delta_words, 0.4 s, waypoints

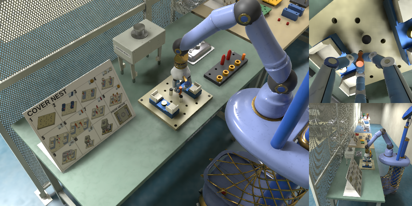R 128 1085 1013, 5 100 -3, -97 6 23, 10, tips 0 -14 147, 12 5 146, -10 6 145. Base. Camera 1146, 0 76 65, 100 0 0

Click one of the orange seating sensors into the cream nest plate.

R down 21 away 1 tipnear 1 tipright 1 close 10t500518491i478489486m521487485 B500500500
